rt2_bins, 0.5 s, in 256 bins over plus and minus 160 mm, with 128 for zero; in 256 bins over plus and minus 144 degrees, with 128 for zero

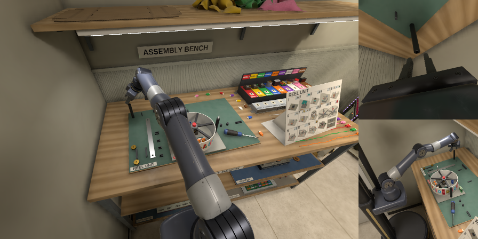R 786 253 156, 29 51 -81, -87 50 0, 31. Base. Camera 22 134 688, 69 -18 -70, -25 -97 0

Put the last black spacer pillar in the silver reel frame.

0 127 130 110 128 128 128 183 128 128 128
